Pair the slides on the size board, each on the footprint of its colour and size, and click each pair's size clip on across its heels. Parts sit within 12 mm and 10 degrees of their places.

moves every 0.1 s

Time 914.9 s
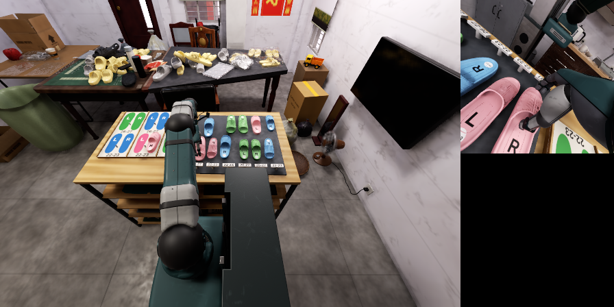C550 R458675404511599492502492400076t515501624i521592625m504592625e460593354 E410550

hold
hold
hold
R500500500
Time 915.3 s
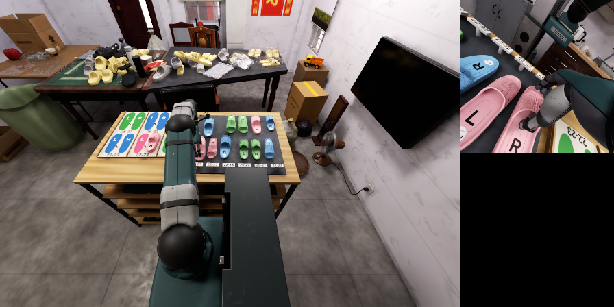C550 R458676404511599492502492400076t515501624i521592625m504592625e460594354 E410550

Rt500507500i500494500m500494500
Rt500513500i500488500m500488500
R500501500t500513500i500488500m500488500
Rt500512500i500488500m500488500
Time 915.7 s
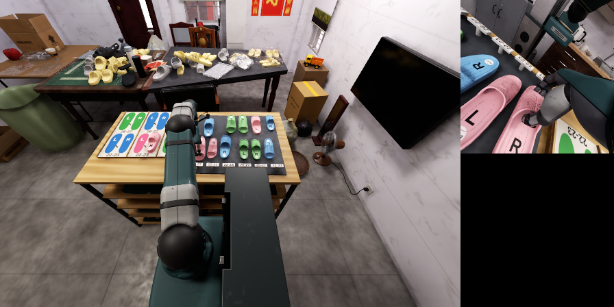C550 R458677404511599492502492400053t515513624i521581625m504581625e460594354 E410550

Rt500510500i500488500m500488500
Rt500509500i500493500m500490500
R500499500t500499500i499500500m500502500
R500497500t500504499i499498499m500503499
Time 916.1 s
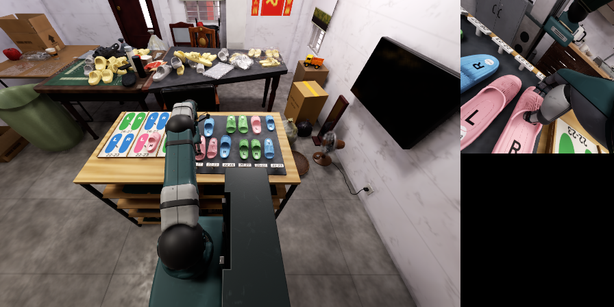C550 R458677404511599492502492400044t515517625i521576626m504576626e460594354 E410550

R500494500t501509499i500495499m500500499
R500484501501501499500t501509499i500494499
R501474503503504497500t501510499i500491499m500495500
R502466508506508494500i500490498m500494499
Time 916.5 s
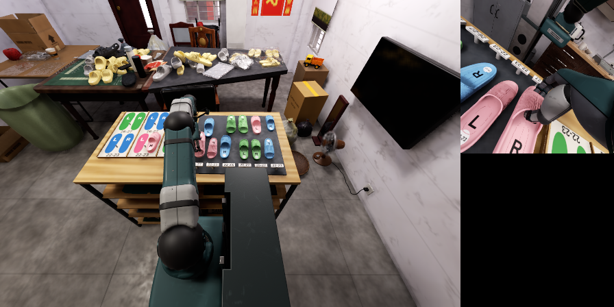C550 R458668405513599495497495400040t516520624i521575625m504576625e460590353 E410550

R502465513510513491500
R503471519514520487500
R503479525518527485500t500509499
R503490530522534484500
